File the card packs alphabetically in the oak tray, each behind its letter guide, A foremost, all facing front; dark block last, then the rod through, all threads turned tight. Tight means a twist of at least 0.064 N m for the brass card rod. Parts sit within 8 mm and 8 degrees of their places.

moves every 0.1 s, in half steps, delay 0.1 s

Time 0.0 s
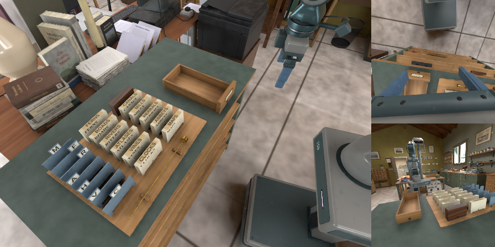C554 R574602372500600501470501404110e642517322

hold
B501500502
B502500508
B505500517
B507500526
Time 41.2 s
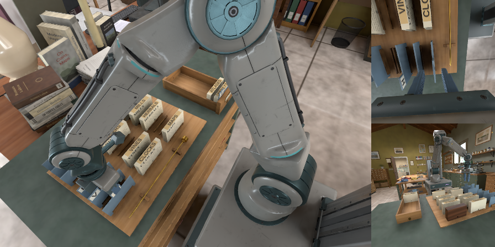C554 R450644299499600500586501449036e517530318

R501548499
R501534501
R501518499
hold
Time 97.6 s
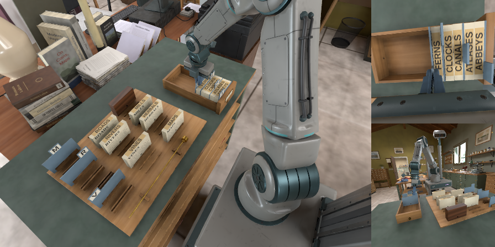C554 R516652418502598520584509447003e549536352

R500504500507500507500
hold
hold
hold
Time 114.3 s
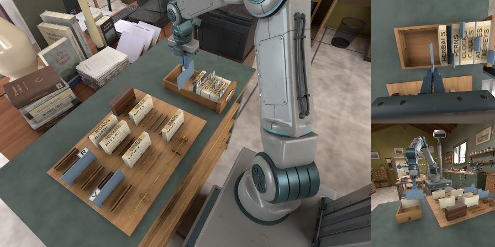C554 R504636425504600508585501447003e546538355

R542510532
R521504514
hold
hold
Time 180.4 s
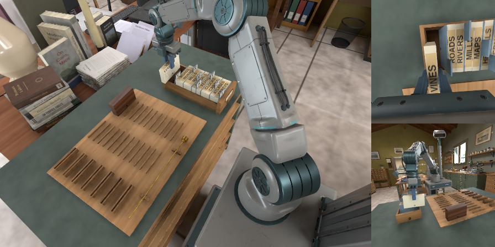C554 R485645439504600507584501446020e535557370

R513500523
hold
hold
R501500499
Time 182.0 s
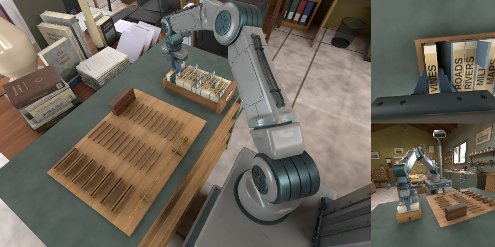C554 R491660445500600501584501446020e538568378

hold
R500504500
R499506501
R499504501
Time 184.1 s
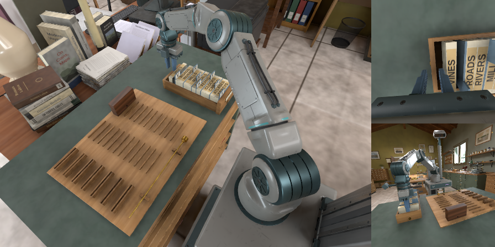C554 R485658449499600500584501446025e533573379

R522508485
R522500485
R519498488e521482497
R519498488
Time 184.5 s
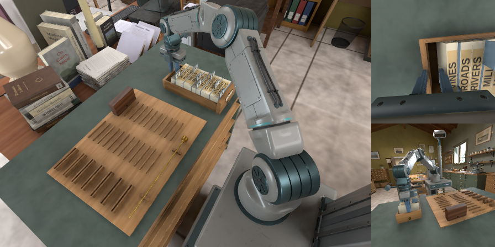C554 R488661446499600501584501446024e536570379

R522500485
R526500484
R523500487
R517500492
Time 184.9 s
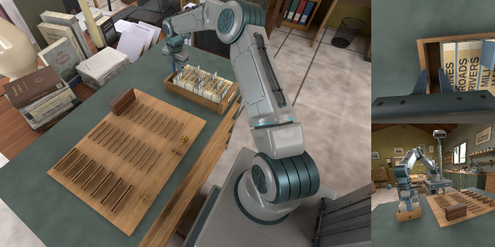C554 R491661444499600501584502446023e539567378

R510498496
R500494503
R491486505
R487470501
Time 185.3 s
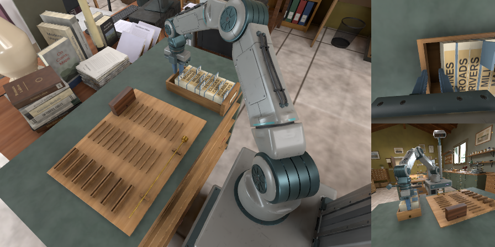C554 R493660444499600501584501446024e540566378

R485456489
R484434479
R477420472
R454434461
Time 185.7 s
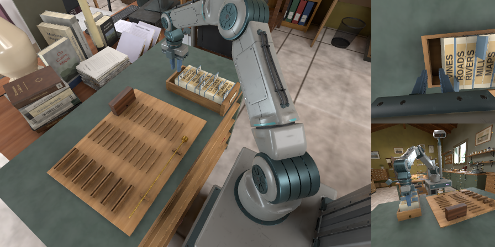C554 R490652442499600501584501446025e539562375

R429464449500498500529
R413488444
R409498442
R410504444499498499500
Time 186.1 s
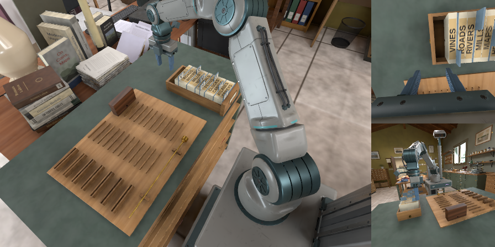C554 R478642432499600501585501447054e534556369

R408506444
R409504445499498501500
R409504442
R410504444500498500500
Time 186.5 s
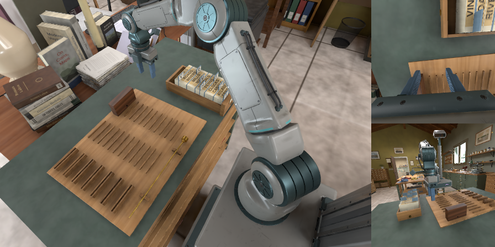C554 R459643420500600500585501448054e523558366

R409504445500498500500
R412504448
R420504451500498500500
R439504461
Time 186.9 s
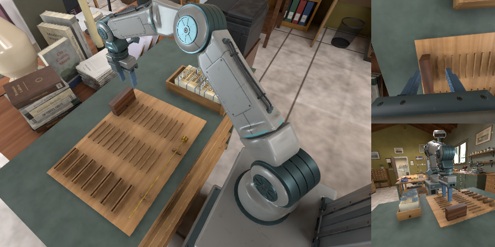C554 R440644409499600500586501448054e511562361

R460502474
R482500489
hold
hold
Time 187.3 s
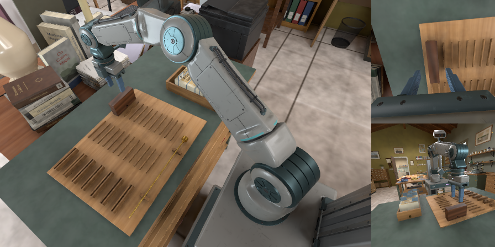C554 R431644403500600500586500449054e505566359

R500500500
R500502500
R500514500
R503530500
R504546502
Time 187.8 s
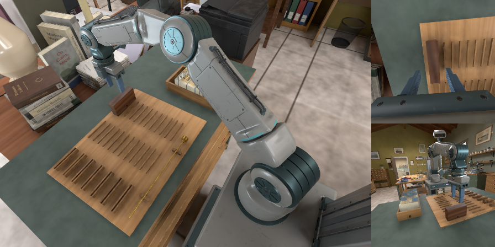C554 R431646403499600500586501449054e505566359

R506552503
R503546503
R501532501501502501500
R500516500
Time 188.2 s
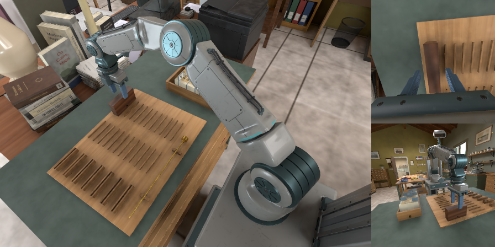C554 R432655403500600500586500449054e504569361

hold
hold
R500500500500500500460
R500498500500500500460
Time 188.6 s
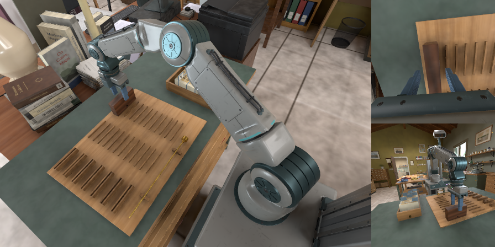C554 R432657403499600501586501448054e504570361

R500498500500500500460
R500500500500500500471
R500496500
R501476499
R506454503
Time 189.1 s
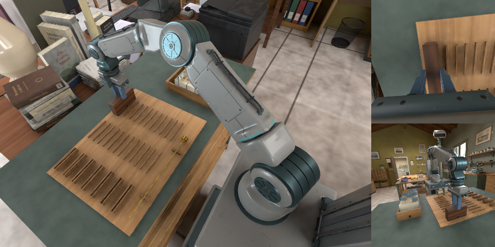C554 R432657403499600501586501448030e504570361

R532440520
R563444540501500499500
R588458555503500497500
R596472561503502497500e564468520
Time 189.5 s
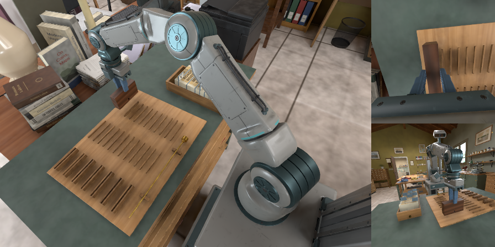C554 R438647407499600501586501448030e509563361

R599480561503502497500
R601480563503502497500
R599480561503502497500
R598480560503502497500
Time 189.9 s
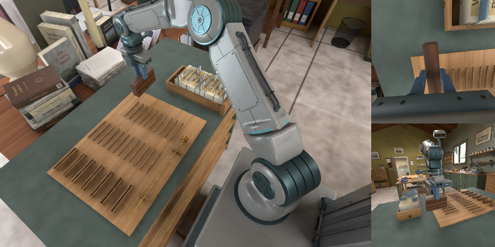C554 R458642420501600504585501448030e522557365

R598482560503502497500
R599480561504502499500
R595480559504502499500
R588482555503500497500
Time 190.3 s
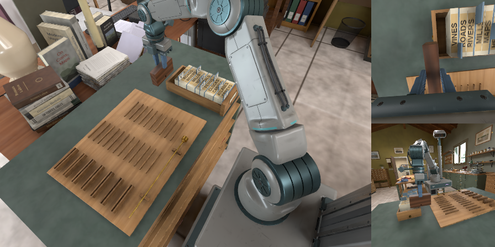C554 R478639433502600506584501446030e533554367

R569486543503500497500
R548490529
R523494514
hold
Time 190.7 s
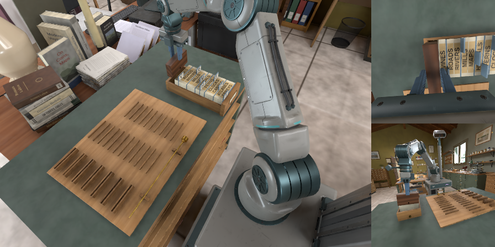C554 R493636442504600508584501446030e540553369

hold
R499498499
hold
hold
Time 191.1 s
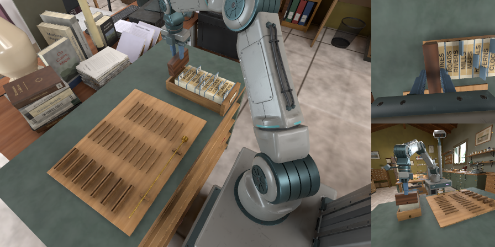C554 R494636443504600508584501446030e540553369

R499512501
R497526500
R497538497500502500500
R497540497
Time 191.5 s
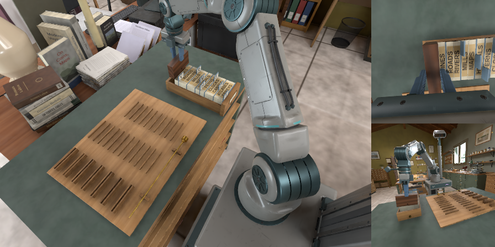C554 R493639443504600508584501446030e540554370

R497534494
R497528494
R499526499497500503500
R503532503491500505500
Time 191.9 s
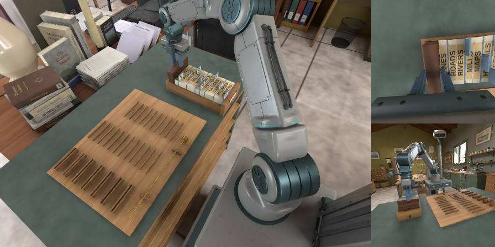C554 R493646442504600508584501446030e539556371

R504538507486500502500
R500538508485500498500
R495528507487500495500
R497518503493500493500
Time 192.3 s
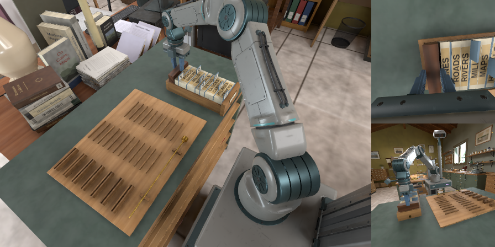C554 R493654443503600498584496445030e539564376

R500506500
hold
R500498500
hold
R500500500500500500510
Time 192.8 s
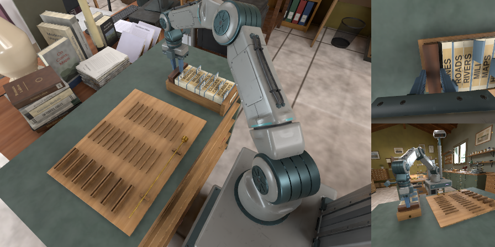C554 R493655444506600497584493446030e536568377

R500500500500500500508
hold
hold
R500496500
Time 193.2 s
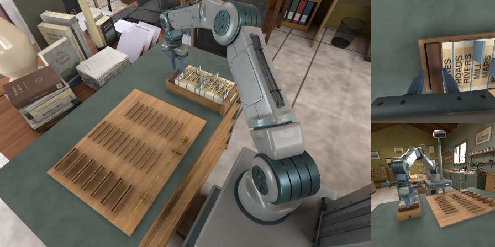C554 R493655444506600497584493446038e536568377

R500476500
R499456496499500501500
R500442476496500504500
R502444449490500507500
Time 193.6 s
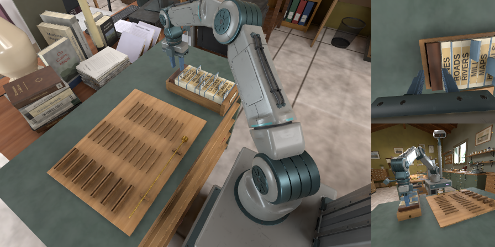C554 R493651444506600496584493446038e537566377

R505468417484500512500
R506500394479500516512
R505518384477500519500
R504520383477500519500
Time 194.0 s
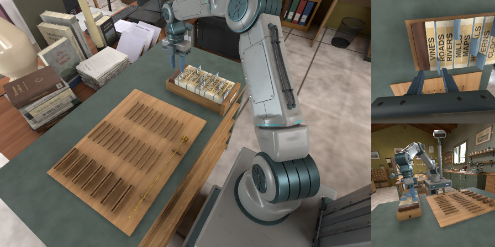C554 R494645428498599487584494447048e544555371

R505520381475500517500
R505520381475500517500
R504520383477500519500e550484487
R504520383477500519500
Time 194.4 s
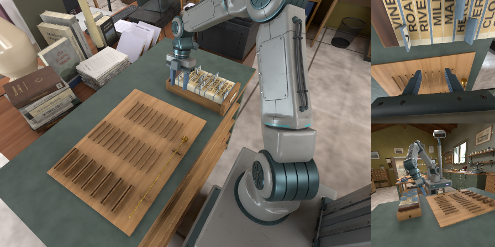C554 R495649404486595471585496448050e553547366

R505520381477500519500
R504518383477500519500
R504518383475500517500
R505518384475500517500
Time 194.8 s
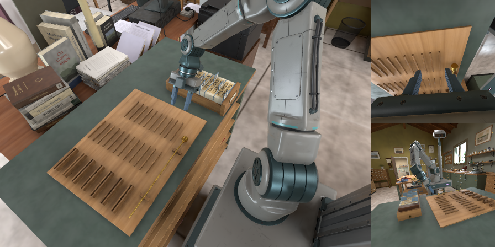C554 R496653380475586456586499448050e563545364

R505518387478500517500
R505516395479500516500
R504510418484500512500
R502506446488500508500
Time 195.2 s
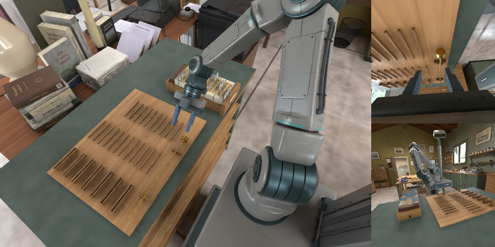C554 R497657357466575444586500449050e571548366

R501504475494500505500
R499502490
hold
hold
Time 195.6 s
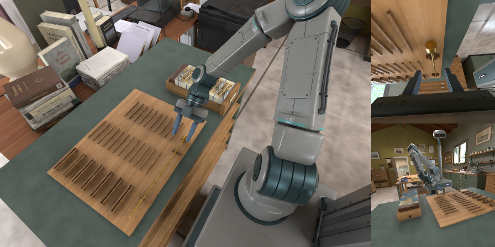C554 R498658350463570440586501449050e574550367

R504516507
R509532513
R512548519
R512554519
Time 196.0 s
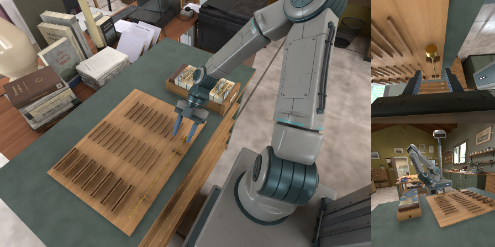C554 R498661351463570439586501449050e574552369

R508548512
R505536509
R503520503
hold
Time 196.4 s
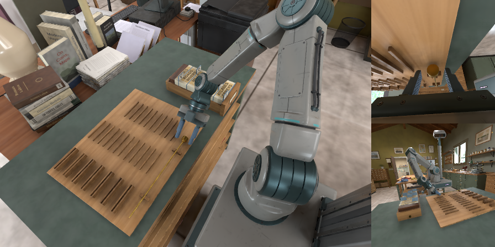C554 R500670354463570439586501449050e574560375

hold
R500500500
R500500500500500500460
R500500500500500500460
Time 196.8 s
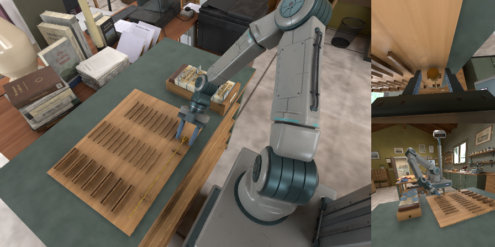C554 R500671354463570440586501448050e574561375

R500500500500500500461
hold
Re490494498
Re479486495
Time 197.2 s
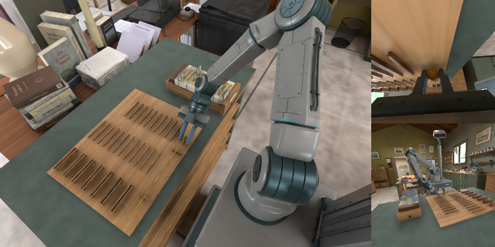C554 R500671354463570440586501448024e574561376

Re471480492
R500498500
hold
R500484500
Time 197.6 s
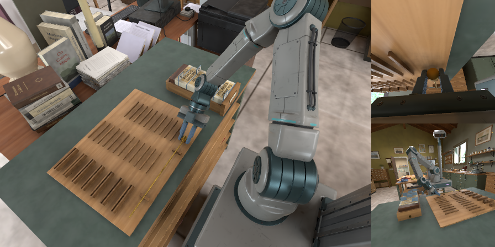C554 R500671354463570440586501449024e570558374

R500462500
R501434501500502500500
R504408502
R518396505499506501500e518422422
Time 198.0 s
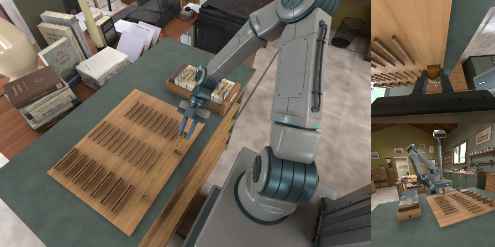C554 R500662355462571440585501448024e571552370

R534396507499514501500e527422411
R556416514499524501500e539434410
R578446520499532501500
R594474525497538500500
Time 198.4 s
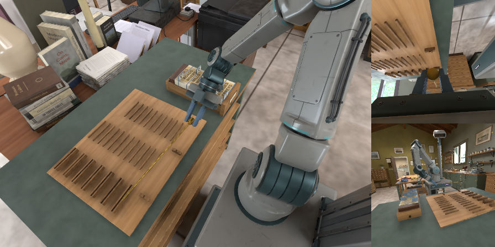C554 R509643357456571445578502438024e576536352

R598488527499540501500
R598496527499540501500
R599498526499538501500
R601498524499538499500
